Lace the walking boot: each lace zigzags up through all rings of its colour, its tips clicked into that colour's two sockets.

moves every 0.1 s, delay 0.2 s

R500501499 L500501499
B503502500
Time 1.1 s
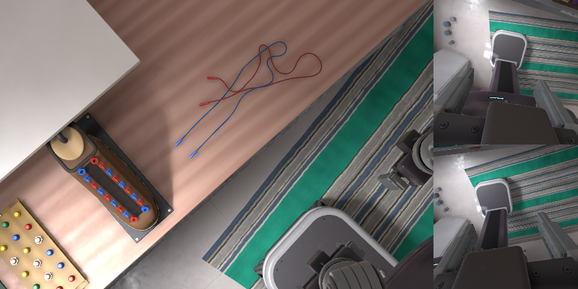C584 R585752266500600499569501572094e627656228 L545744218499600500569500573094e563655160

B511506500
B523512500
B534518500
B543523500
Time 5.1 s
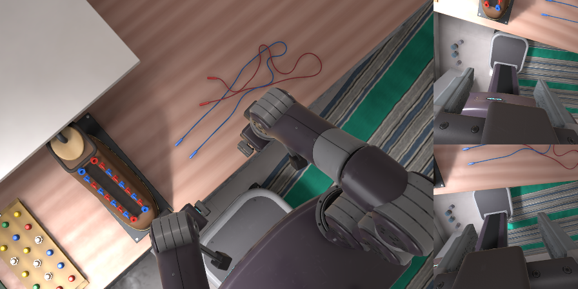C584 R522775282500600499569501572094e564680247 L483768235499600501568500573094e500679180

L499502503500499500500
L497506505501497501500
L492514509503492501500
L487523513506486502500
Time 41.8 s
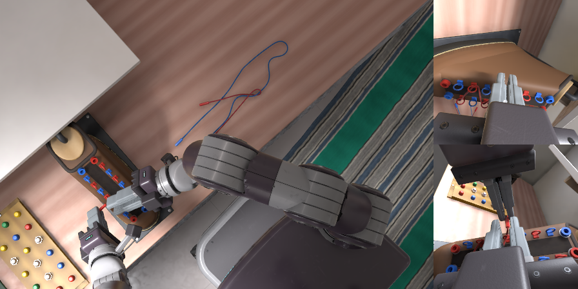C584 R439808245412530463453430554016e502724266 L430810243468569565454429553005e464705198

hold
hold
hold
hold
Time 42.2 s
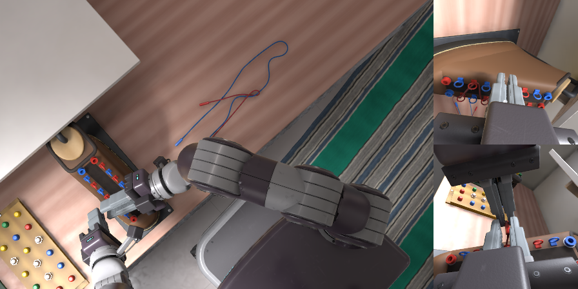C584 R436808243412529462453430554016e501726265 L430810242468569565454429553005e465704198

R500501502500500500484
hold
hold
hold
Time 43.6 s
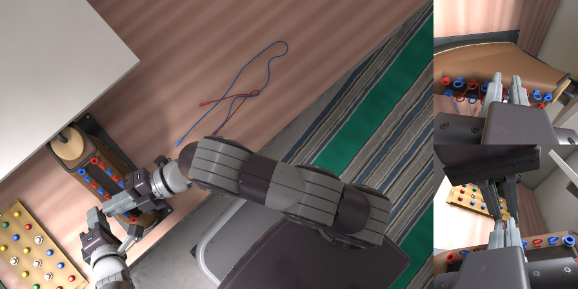C584 R437808244412528461454430554006e501726265 L430809243466570563453429553015e465704198

R524498523493489509500 L517495518491487510500
R525499525492488509500 L517495519491486510500
R521500524493489508500 L514496518491488509500
R515502522495492506500 L510499515493490507500
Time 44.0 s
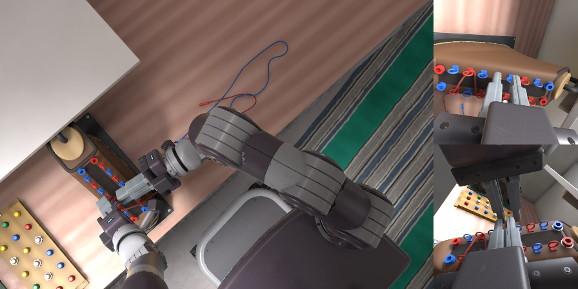C584 R446807251417515447453430554006e504731278 L437807249448570549454429553015e478702205

R507505520497496503500 L504502511496494504500
R499508518 L498504509
R493509515 L496506507500499500500
R490508513500500500500 L495506507
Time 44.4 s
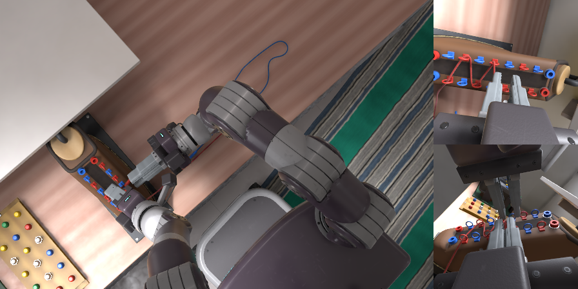C584 R451807260422505438453430554006e508738289 L441806255438569537453429553015e486703215

R491507510 L496505506
R493504505 L497504506
R493501500 L499503505
R492500496 L500503504
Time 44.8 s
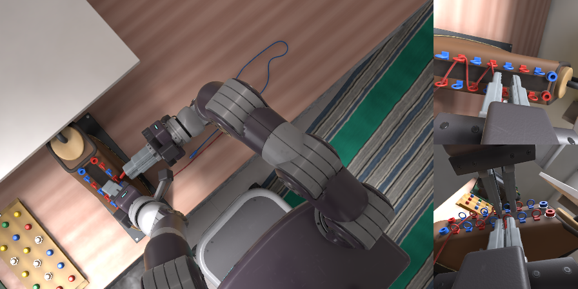C584 R447810264422505438453430554006e508743292 L439808257437569537453429553015e484705217

R493499493 L500502504
R494498492 L500502504
R496499494 L500502503
hold
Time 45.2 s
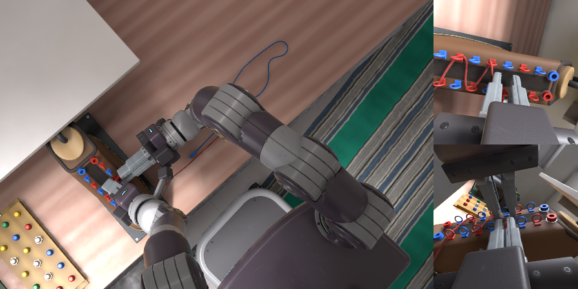C584 R445809262422505438453430554006e506742289 L439809258437569537453429553015e484705218

R499501501
hold
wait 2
L500501502499500500484
hold
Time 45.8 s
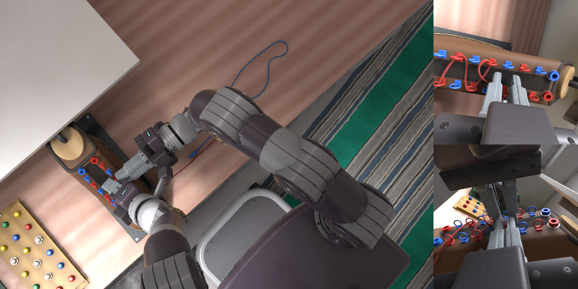C584 R444809260422505438453430554006e505742288 L439809259437569537453429553015e484706218

R500502502 L500501502500500500500
hold
L500501502
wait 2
R500502502500500500510
hold
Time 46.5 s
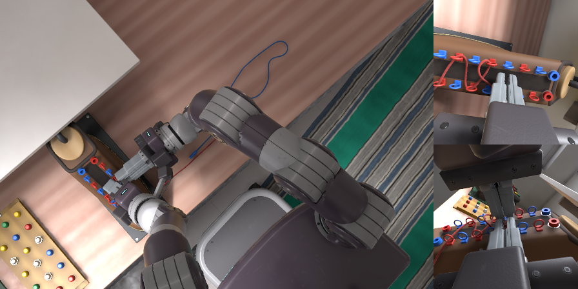C584 R444809260422505438453430554006e505742288 L439809259437569537453429553005e484706218

hold
hold
R501500501 L499501501499499501500
R503498500 L498500498498497503500
R505496499 L498498495497494504500
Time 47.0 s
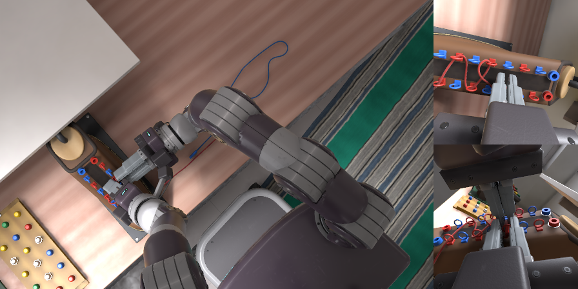C584 R444809260422505438453430553016e505742288 L439809259437569537453429553005e484706218

R505494497 L497496493496493504500
R503494496500501500500 L496496493
R500495495501502498500 L495496494500500500500
R496495494503504496500 L494495494504505496500
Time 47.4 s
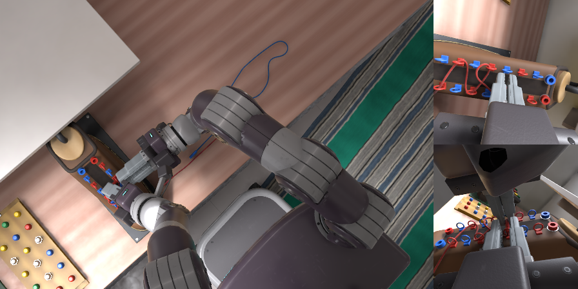C584 R446806259422505438453430554016e506738287 L437807256432567529452429552005e485705219

R492495494504507495500e495475480 L493495495507510493500
R491496493504507495500e494476479 L494496496508512491500
R491498493504506496500e494481480 L495497497508511491500
R490499495502504497500 L497498499505508493500
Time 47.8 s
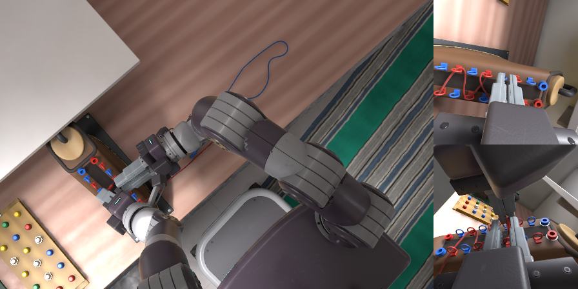C584 R444804255418513445453430554016e505730281 L435805252439569540453429552005e481702209

R489501496 L499499501502504497500
R492503498500500500500
R496503500
hold
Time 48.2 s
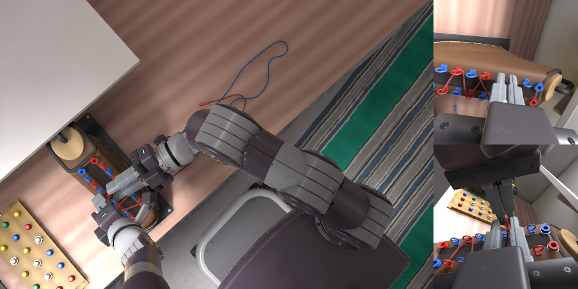C584 R440803252416517449453430554016e504728278 L433804251449570549452429552005e480701204

hold
hold
hold
R500501502500500500484
hold
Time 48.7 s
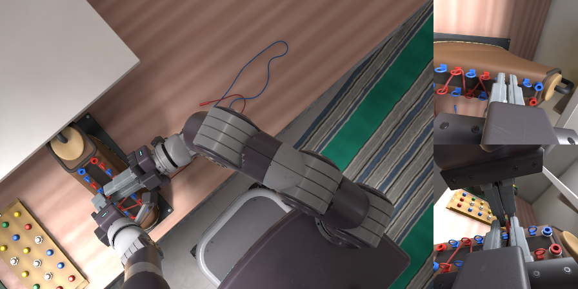C584 R439803252416517449453430554016e503728277 L433803251449570549453429552005e480701204

hold
hold
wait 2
L500501503500500500510
hold
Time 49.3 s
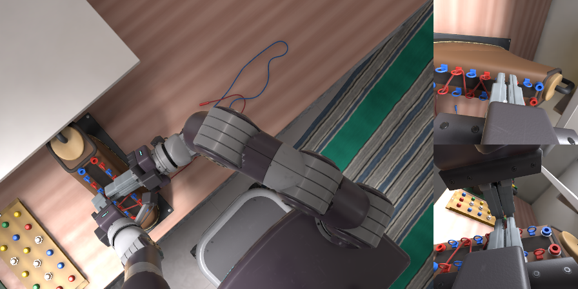C584 R439803252416517449454430554006e503728277 L433804251449570549453429552005e480701204

hold
hold
R499501503501501499500 L500502502500501499500
R499501504502503498500 L498501502502503498500
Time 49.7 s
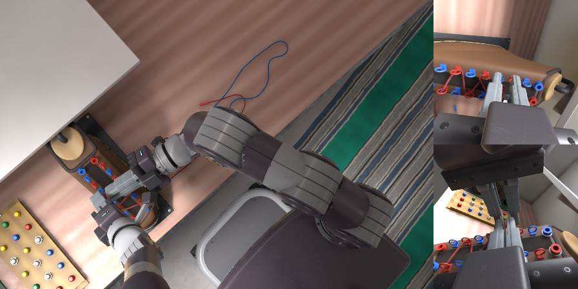C584 R439803252416517449453430554006e503728277 L433803251449570549453429552015e480701204

R499500505504506496500 L496501503504505497500
R498500506506509493500 L494501504505507495500
R498500508507511491500 L492500505506509493500
R498500510507512491500 L491501505506510492500
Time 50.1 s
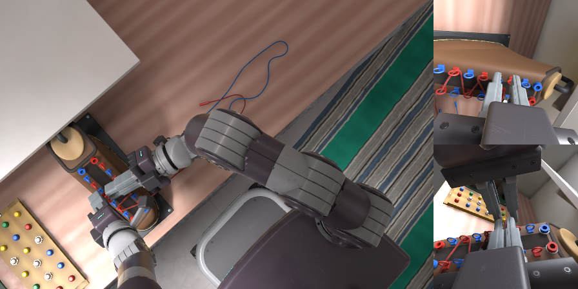C584 R439803253414523455453429553006e504725275 L432803251454570555453429552015e478701202

R497500510506510493500 L492501505505509494500
R497501510505507494500 L493501505504506495500
R497503509503505496500 L494503507503504497500
R494505507 L496507509501502499500
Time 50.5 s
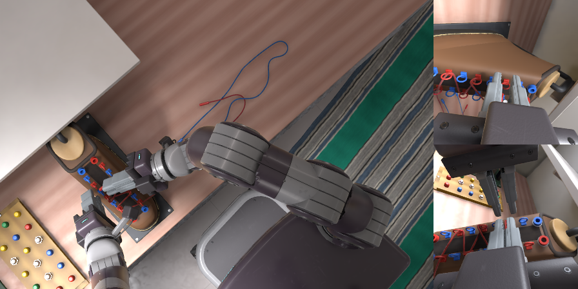C584 R438803257412538473453430553006e507716269 L428803252469569566453429552015e469702200

R492506503500500500500 L499508509
R491505500499498501500 L500506508
R492504498498497502500 L501504506
R493503497498497503500 L501503504
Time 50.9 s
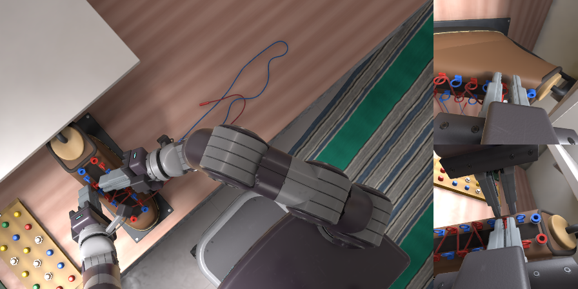C584 R435804258412539474453430554006e506716268 L427805255471569567453429552015e466704201

R495501498498497503500
R497501499 L500502502
R499501501
L500502502
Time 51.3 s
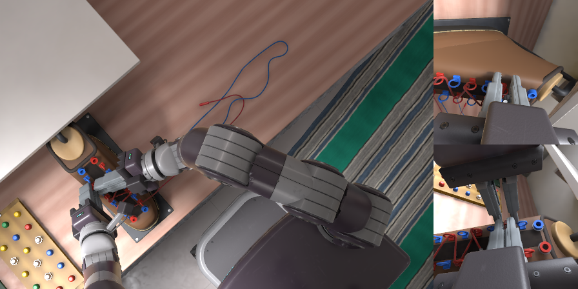C584 R433804256412536470453430554006e504719269 L427806256471568567453429552015e466704202

hold
L500502502500500500484
hold
hold
hold
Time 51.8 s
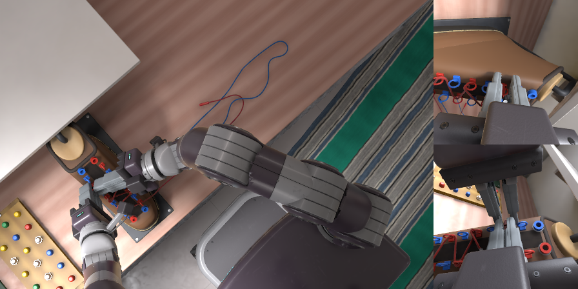C584 R433804256412536470453430553006e504720269 L427806256471569567453429552006e466705202

hold
hold
R500502502500500500510
hold
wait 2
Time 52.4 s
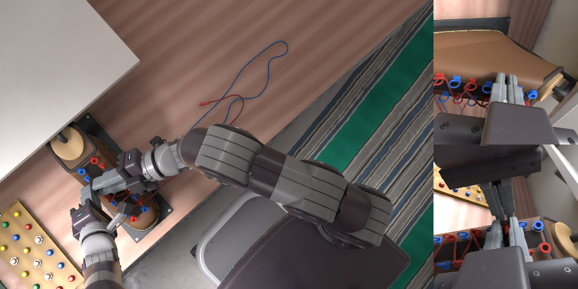C584 R433804256412535470453429553016e504720269 L427806256471568567453429552005e466705202

R501500501 L499502501
R503498500 L496502499
R505496498 L493502496
R506494497 L491502494
R504493496499499501500 L493498494499499502500
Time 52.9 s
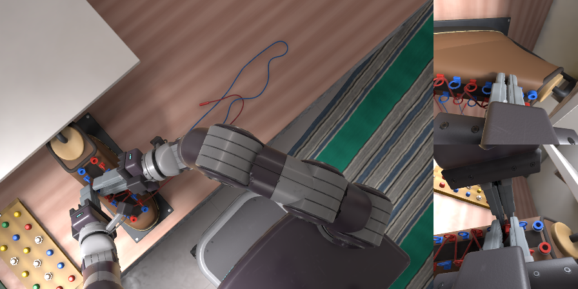C584 R433804256412535470453429553016e504719269 L426806255471568567453429552005e465705202

R500493495497497502500 L497493493498497503500
R497495495497495503500 L501490493496495504500
R494496495497495503500 L504489494495494504500
R492498495497496503500 L504492496496495503500
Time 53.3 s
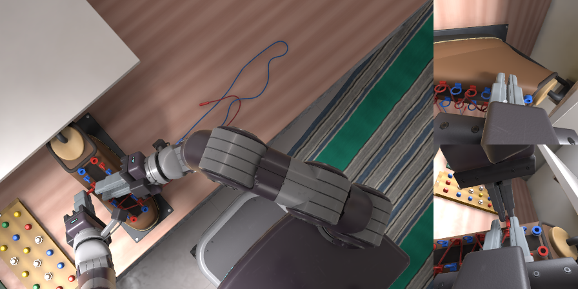C584 R435800253412533466453430554016e506717268 L423804251467569565453429552005e468702199

R490502496 L503496499
R491504498
hold
hold
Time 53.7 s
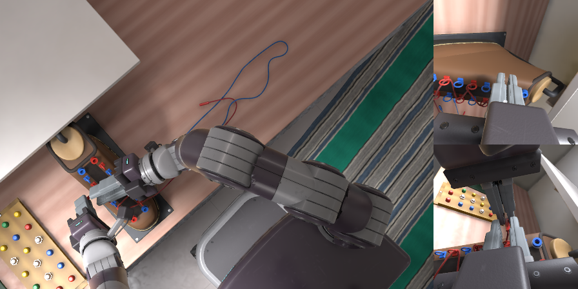C584 R431799250412529461453430553016e504719267 L425800249461570560453429553005e472700198

hold
hold
L500502502
hold
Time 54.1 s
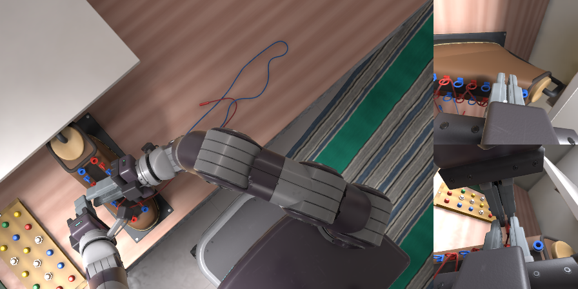C584 R431800250412529462453430554016e504719267 L425800249462570560453429553005e472700198

L500503502
hold
L500502502
hold
hold
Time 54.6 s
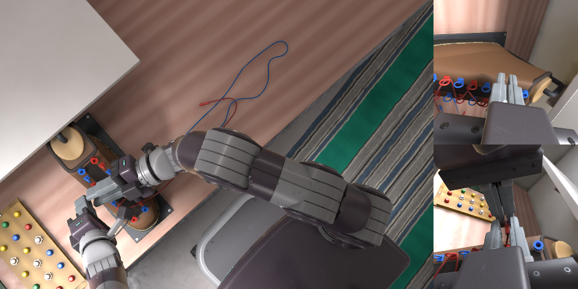C584 R431800250412529462453430554016e504719267 L425801249462570560453429553005e472700198

R499502501500500500484
hold
hold
R500501502
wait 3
L500502502500500501510
L500502502500500501507
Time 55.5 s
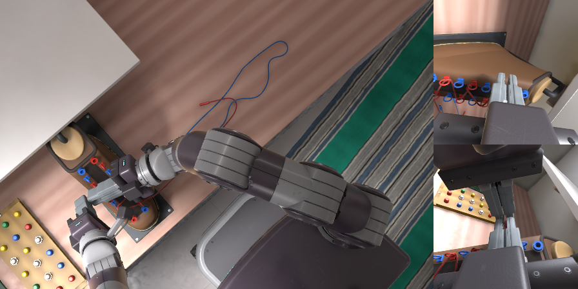C584 R430800250412529462453430553006e504719267 L425801249462570560453429553005e472700198

hold
hold
R502501503499499501500 L501501504499499501500
R505501506498497502500 L504500507498497503500
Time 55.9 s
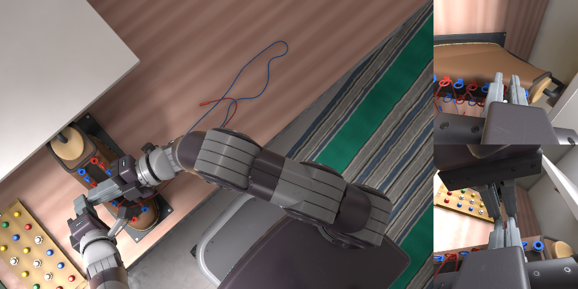C584 R430800250412529462453430553006e504719267 L425801249461570560454429553012e472700198

R510500511496494504500 L509498511496494505500
R515499516494491506500 L513497516494491507500
R519499520493489508500e503506511 L516496519493489508500e520494514
R522500523492488509500e506517528 L517495520492488509500e509494508
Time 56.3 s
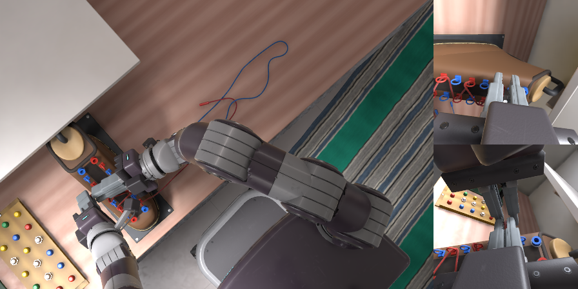C584 R433799252414524455453430553006e504721271 L427800252454570555454429553013e476700199

R523501525492489508500 L514495518492489508500
R522502526494491506500 L510495515494491506500
R520504528 L505496510497494504500
R516505533503503497500e508499508 L502500506e501496505
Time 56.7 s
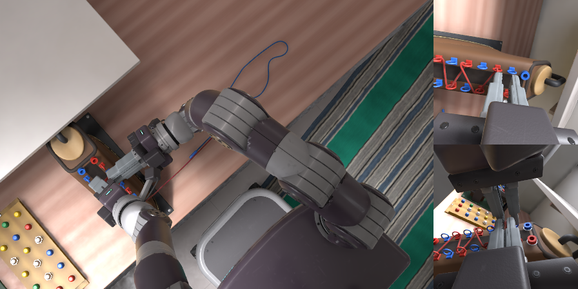C584 R442798262420507440453430554006e507729285 L434798260439569539454429553013e484699208

R511506534506509493500
R505507530508512491500 L499501503
R499507520505508494500 L499502504
R494504506499499501500
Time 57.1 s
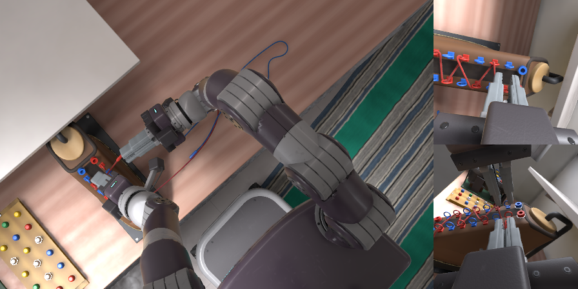C584 R448800275416516447453430553006e515728293 L435797262436568536453429552012e485699213

R491503496495492506500 L499501504
R490503491493489508500 L498501504499500500500
R491502490493491507500 L498502504
R491502490496495504500 L497504505
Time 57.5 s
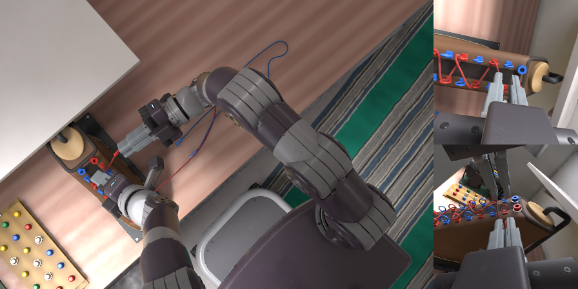C584 R445801275419511442452430553006e513731294 L435797262436568536453429552012e485699214

R492502492 L497506506
R492503497 L497507506
R493502499 L498506506
R492500497 L499504505
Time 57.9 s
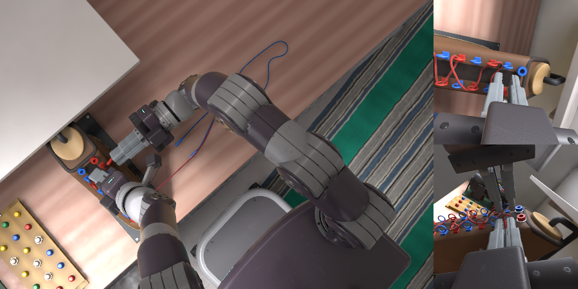C584 R442801271423504436452430553006e509738293 L433799264436568535453429553012e484700215

R492499494 L500502504
R494499491 L500501503
R495499493 L500502503
R497500497
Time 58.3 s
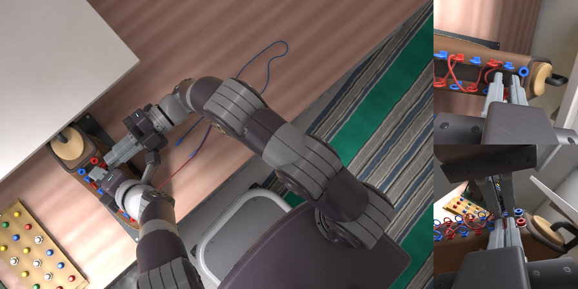C584 R438801268423504436452430553006e507738291 L433800265436568535453429553012e483701216

L500501503
hold
hold
R500501502
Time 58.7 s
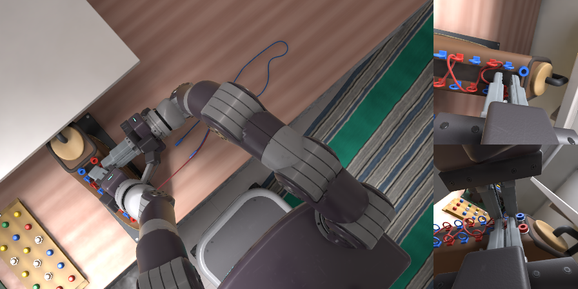C584 R438800266423504437452430553006e506737289 L433800265436568535453429553012e483702217

hold
R500501502 L500500502
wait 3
L500501502500500500487
hold
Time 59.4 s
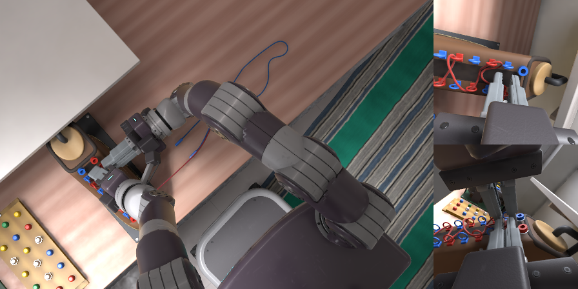C584 R438800266423504437452430553006e506737289 L433800265436568535453429553012e483701217

hold
hold
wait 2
R500501502500500500510
R500501502500500500507
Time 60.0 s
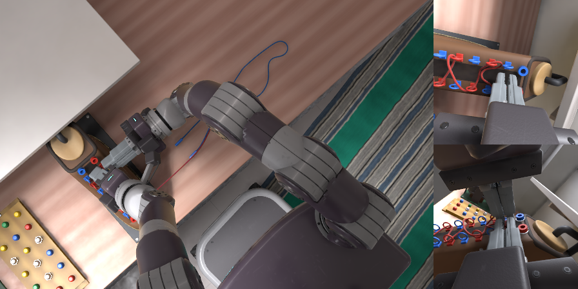C584 R438800266423504437452430553006e506737289 L433800265436568536453429553005e483701216

hold
hold
R501501501 L499500501499499501500
R503498500 L498499499498497502500
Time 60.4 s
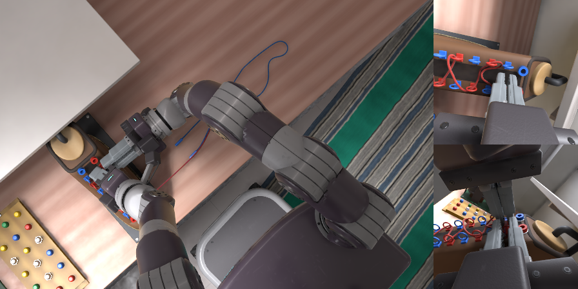C584 R438800266423505437452430553013e507737289 L433800265436568536453429553005e483701216

R504496499 L498498496497495503500
R505495498 L497497494496494505500
R504495497 L497495492498496503500
R502496497500501500500 L498494490501500499500
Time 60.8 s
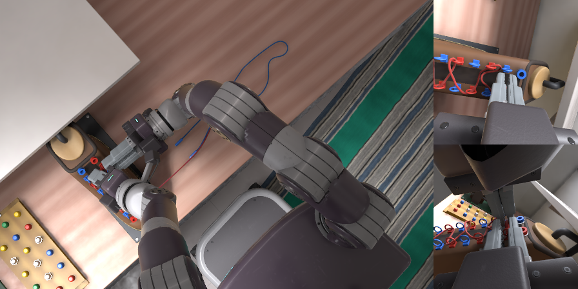C584 R439798266423505437452430553013e507735289 L432799263432567530453429552005e484701217

R500499497 L498494490504506495500
R499499497500501499500 L498495493507510492500
R499499497501501499500 L499498497508512491500
R499499498501502498500 L499501501508512491500
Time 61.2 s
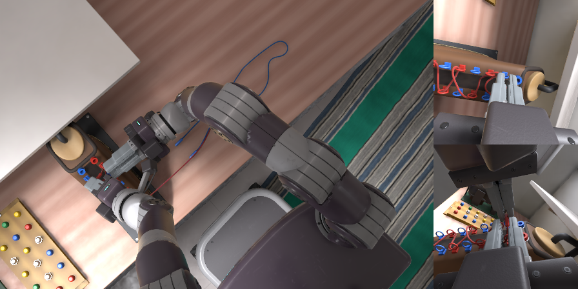C584 R440796264422505438453430553013e508732287 L431796258435568535453428552005e484698213

R499500499501503498500 L499502504508512491500e495503472
R499500499502503498500 L499502505508513491500e490502479
R498499499502502498500e501490491 L500503505508513491500e484499488
R498499498502502498500 L501503505509513490500
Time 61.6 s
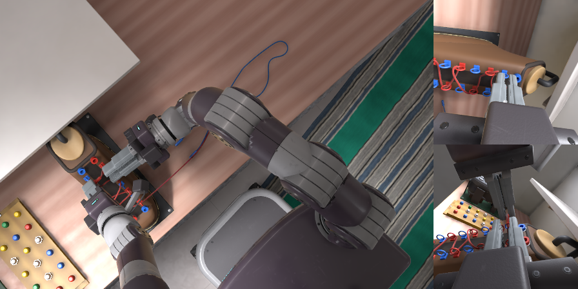C584 R440795262420509441453430553013e508728285 L430796257454570555453428552005e481699200

R498500498502503498500 L502505505509513490500
R498500498501503498500 L502505505508513490500
R498500498501502499500 L501503505508512491500
R498500498501502499500 L501503503507511492500
